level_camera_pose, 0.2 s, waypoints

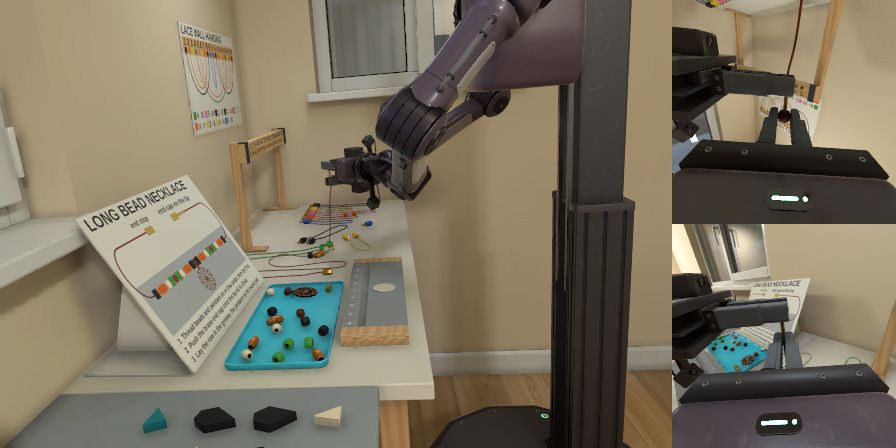R -30 217 1325, -77 0 -64, -64 0 77, 4. L -31 173 1320, -64 0 77, -77 0 -64, 17. Base. Camera 417, -2 24 97, 100 8 0
R493554581423500436436500577004 L492543580436500577423500436017 B500500500

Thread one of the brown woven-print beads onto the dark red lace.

R493554581423500436436500577000 L492543580436500577423501436023 B501500500
